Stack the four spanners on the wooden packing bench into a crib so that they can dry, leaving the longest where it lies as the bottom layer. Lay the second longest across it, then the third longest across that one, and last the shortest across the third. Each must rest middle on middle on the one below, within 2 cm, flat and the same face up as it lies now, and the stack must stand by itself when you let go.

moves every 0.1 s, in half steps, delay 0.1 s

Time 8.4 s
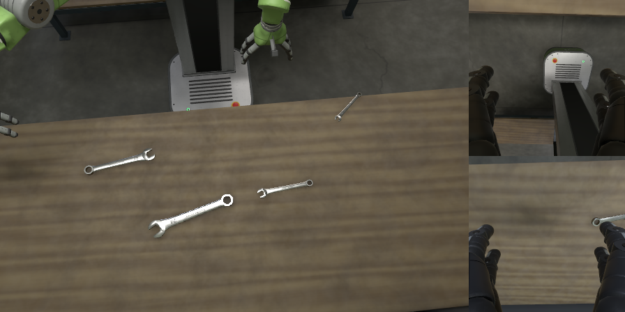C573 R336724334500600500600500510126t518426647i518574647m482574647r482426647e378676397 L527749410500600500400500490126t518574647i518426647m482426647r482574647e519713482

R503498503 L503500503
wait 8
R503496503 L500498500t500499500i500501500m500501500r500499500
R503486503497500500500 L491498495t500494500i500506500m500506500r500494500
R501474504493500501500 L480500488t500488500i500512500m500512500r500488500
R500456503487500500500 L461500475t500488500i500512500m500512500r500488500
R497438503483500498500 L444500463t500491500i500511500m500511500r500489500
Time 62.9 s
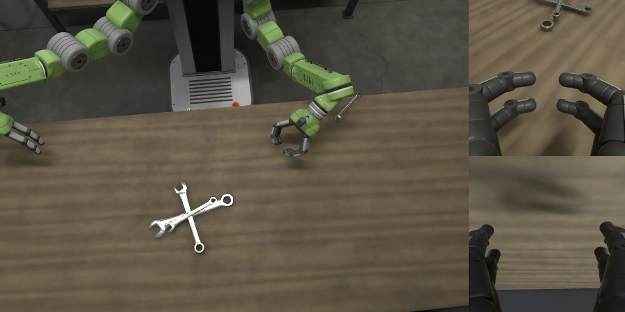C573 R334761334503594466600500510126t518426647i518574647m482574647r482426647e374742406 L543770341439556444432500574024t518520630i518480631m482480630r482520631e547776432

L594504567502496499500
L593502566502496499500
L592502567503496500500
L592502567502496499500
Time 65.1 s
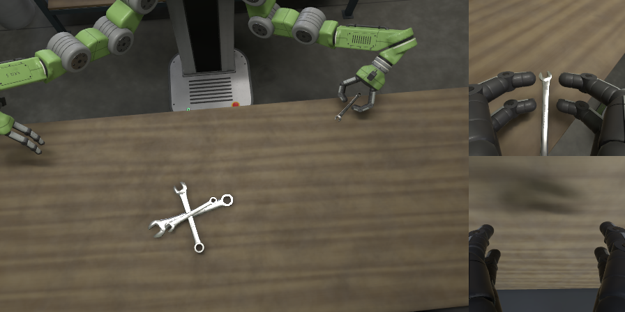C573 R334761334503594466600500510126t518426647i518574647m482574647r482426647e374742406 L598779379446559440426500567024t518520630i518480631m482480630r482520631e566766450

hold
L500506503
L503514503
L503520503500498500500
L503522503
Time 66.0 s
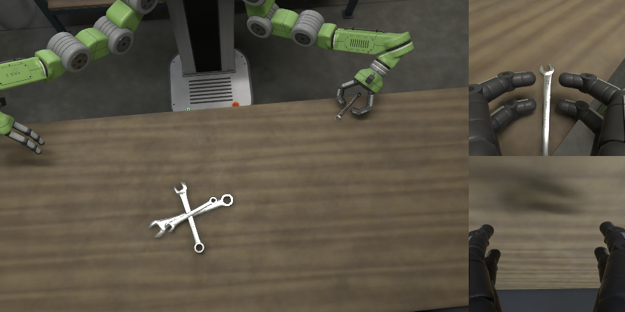C573 R334761334503594466600500510126t518426647i518574647m482574647r482426647e374742406 L598784379446559439425500566024t518520630i518480631m482480630r482520631e566770450

hold
hold
hold
L501498502t500494500i500505500m500504500r500495500
L501496502
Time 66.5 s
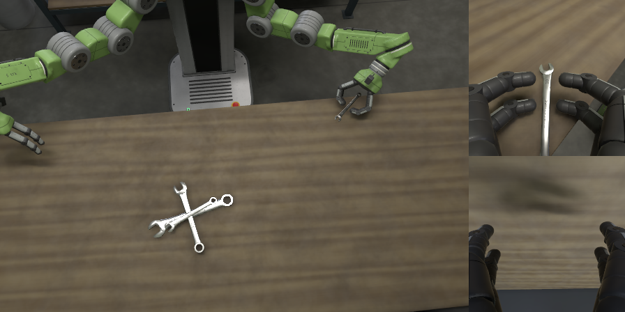C573 R334761334503594466600500510126t518426647i518574647m482574647r482426647e374742406 L598784379447559439425500566024t518520630i518480631m482480630r482520630e566770450

Li500505500m500504500
L500496503t500497500i500505500m500504500r500495500
Li500505500m500504500r500495500
Lt500498500i500505500m500504500
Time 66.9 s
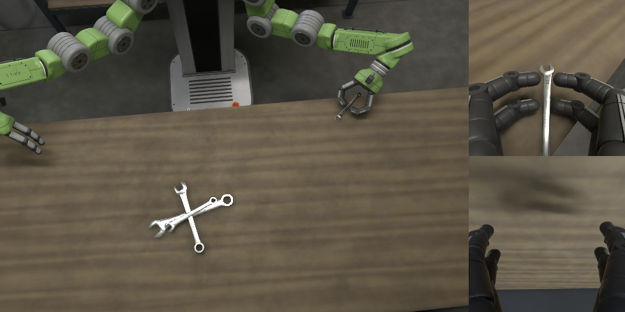C573 R334761334503594466600500510126t518426647i518574647m482574647r482426647e374742406 L598784379446559439425500566012t518514630i518486631m482484630r482514630e566770450

Lt500497500m500504500r500497500
Lt500501500i500501500m500501500r500499500
Lt500496497i500507496m500507496r500493496
Lt500499500i500501500m500502500r500499500
Lt500497499i500505498m500505498r500495498
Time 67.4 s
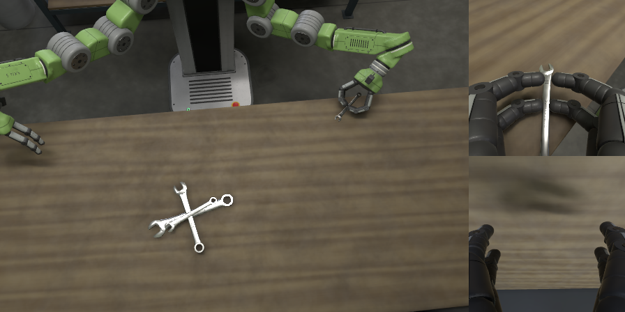C573 R334761334503594466600500510126t518426647i518574647m482574647r482426647e374742406 L598784379446559439425500566006t518512630i518490630m482488630r482510630e566770450

Lt500494497i500509495m500512494r500488493
Lt500491494i500514490m500516489r500483489
Lt500501502i500496503m500502501r500500501
hold
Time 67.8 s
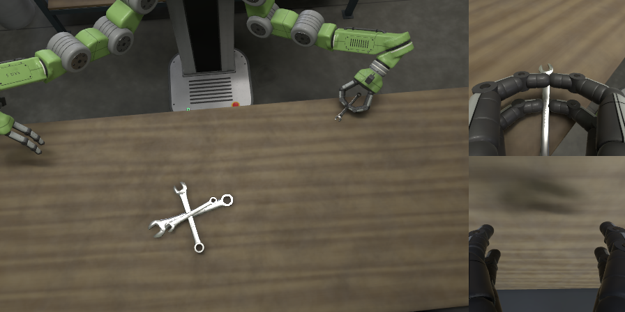C573 R334761334503594466600500510126t518426647i518574647m482574647r482426647e374742406 L598784379446559439425500566000t518508628i518496627m482489630r482510630e566770450

Lt500503503i500494504
Lt500501501i500497501r500499500
Lm500502499r500499499
hold
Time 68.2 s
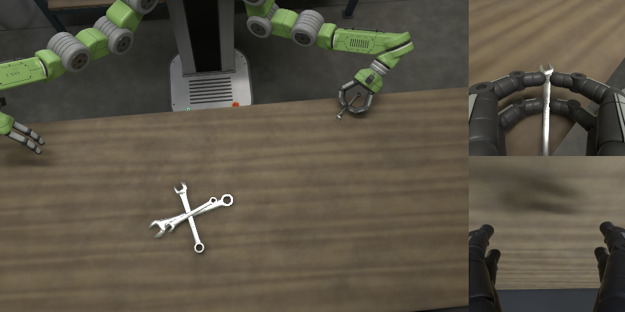C573 R334761334503594466600500510126t518426647i518574647m482574647r482426647e374742406 L598784379446559439425500566003t518510631i518491631m482490631r482511631e566769450

L500498503
L500494503
L501492502r500498499
L500490500
L498488501
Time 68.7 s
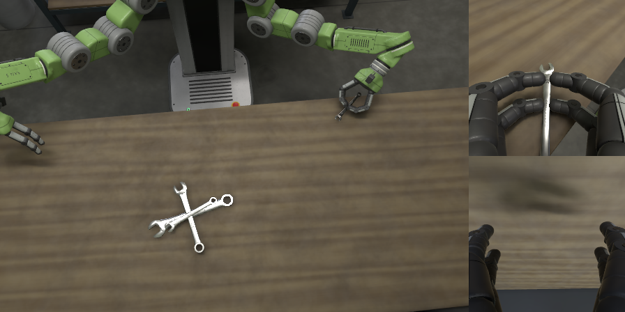C573 R334761334503594466600500510126t518426647i518574647m482574647r482426647e374742406 L598783379446559439425500566003t518510631i518491631m482490631r482511631e566769450

L500484503m500502498r500498498
L500480503r500497498
L500478503
L500480503m500503498
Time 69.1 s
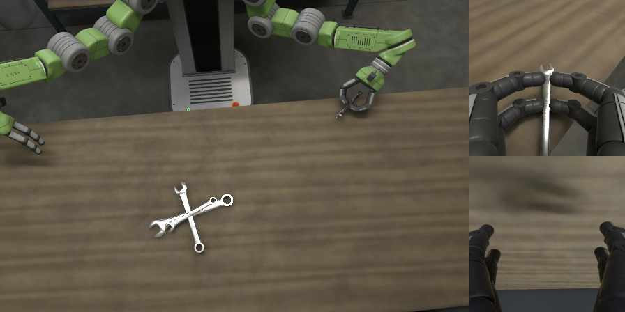C573 R334761334503594466600500510126t518426647i518574647m482574647r482426647e374742406 L598779379446559439425500566003t518510631i518491631m482489631r482511631e566766450

L501482502
L501488502
hold
Lr500496498
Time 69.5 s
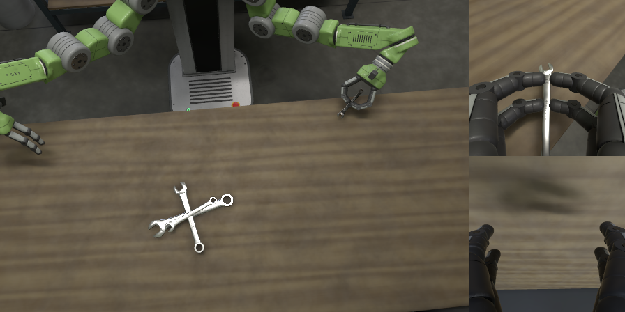C573 R334761334503594466600500510126t518426647i518574647m482574647r482426647e374742406 L598777379446559439425500566003t518510631i518491631m482489631r482511631e566764450

hold
L498496501
L498488501m500504498
L496476498
L480470485500496500500
L460470468500490500500r500495498
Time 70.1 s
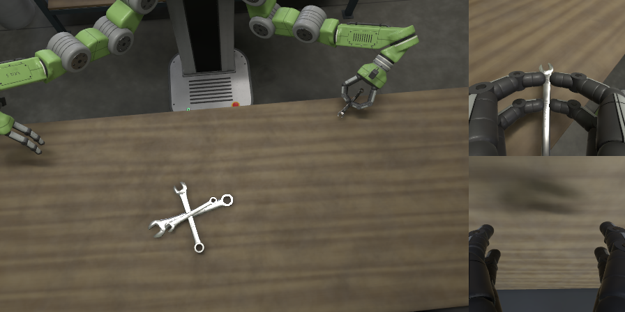C573 R334761334503594466600500510126t518426647i518574647m482574647r482426647e374742406 L598775378446559439425500566003t518510631i518491631m482489631r482511631e566763449

L437480448500486500500
L422490437500482500500
L416498429500480500500m500505498
L415498428498480501500
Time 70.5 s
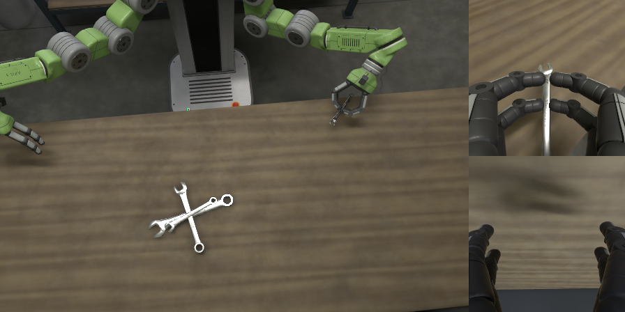C573 R334761334503594466600500510126t518426647i518574647m482574647r482426647e374742406 L586771369452559435419500559003t518510631i518490631m482489631r482511631e559768447

L412498428497480500500r500495497
L410498429497480500500
L412498430500480500500
L412498430500478500500
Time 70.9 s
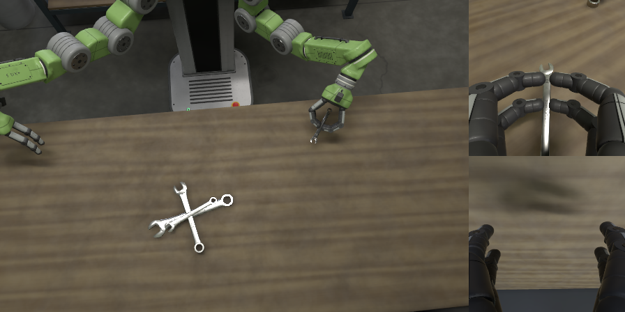C573 R334761334503594466600500510126t518426647i518574647m482574647r482426647e374742406 L569771353462559429412500547003t518510631i518490631m482489631r482510631e547776444

L412500430498478501500
L410500429498478501500m500506497r500494497
L410500429498478501500
L410498432499478498500
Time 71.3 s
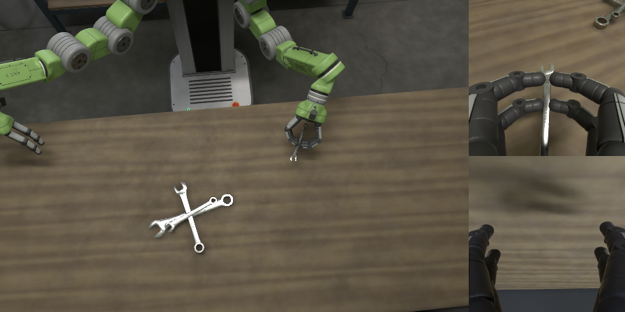C573 R334762334503594466600500510126t518426647i518574647m482574647r482426647e374742406 L551771338473559424406500533003t518510631i518490631m482489631r482510631e538779440

L408498433499478498500
L408498433498476501500
L408500433498476501500m500506496r500494496
L407500434500476500500
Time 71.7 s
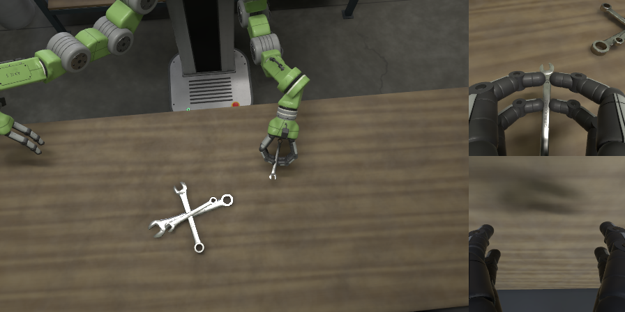C573 R334762334503594466600500510126t518426647i518574647m482574647r482426647e374742406 L532771323486559421402500518003t518510631i518490631m482489631r482510631e528779434

L404500434500476500500
L404500434500476500500m500507496
L404500437497476500500
L404498440497476500500
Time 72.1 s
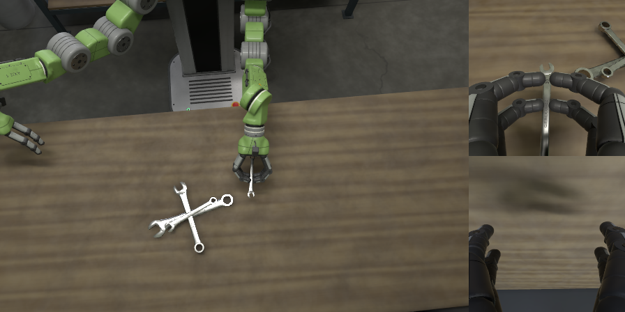C573 R334762333503594466600500510126t518426647i518574647m482574647r482426647e374742406 L513771309499559420400500501003t518510631i518490631m482489631r482510631e517775425

L402498441500476500500r500493496
L402498441500474500500
L402500441500474500500
L402500444497476500500
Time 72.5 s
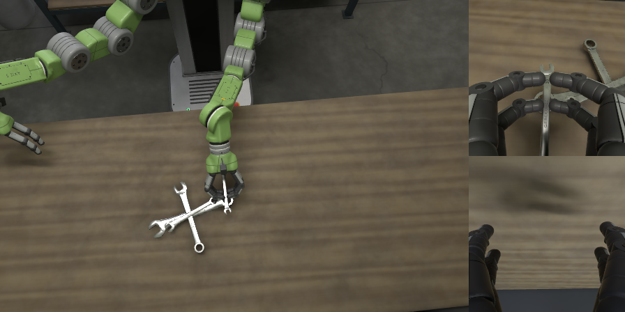C573 R334762333503594466600500510126t518426647i518574647m482574647r482426647e374742406 L491771295515559421402500481003t518510631i518490631m482489631r482510631e500763411

L408498451497478500500
L417500459500480500500m500508496
L436506470500484500500
L458516480498490501500
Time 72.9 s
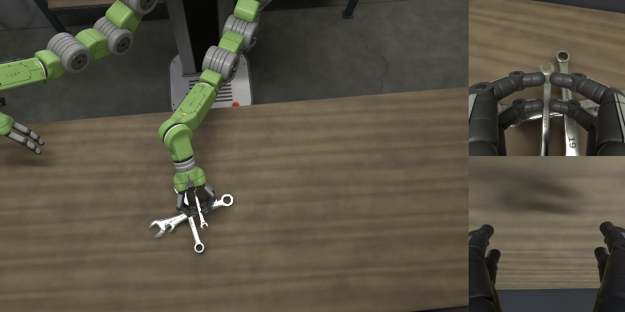C573 R333762333503594466600500509126t518426647i518574647m482574647r482426647e374742406 L474771285526559424405500468003t518510631i518490631m482489631r482510631e489751403

L480522491498494501500m500508495
L494520499r500492496
L503512503
L504506505
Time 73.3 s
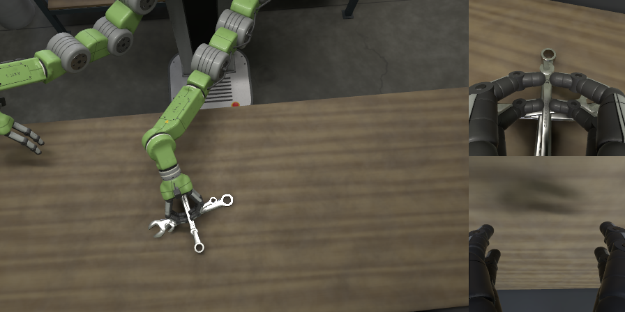C573 R334762333503594466600500510126t518426647i518574647m482574647r482426647e374742406 L468775282530558425407500463003t518510631i518490631m482489631r482511631e483744399

Lr500492495
hold
hold
hold
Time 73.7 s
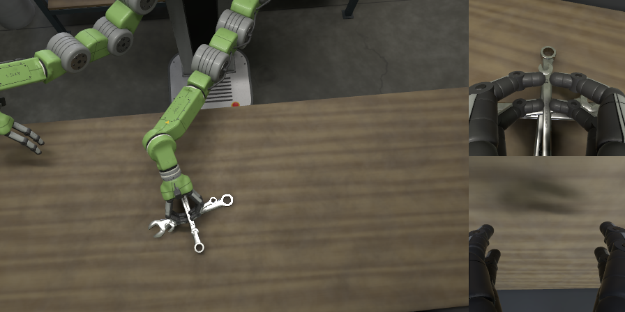C573 R334762333503594466600500510126t518426647i518574647m482574647r482426647e374742406 L468776282530559425407500463003t518510631i518490631m482490631r482511631e484744399

L505498506
L506498508m500509495r500491495
L506498508
hold
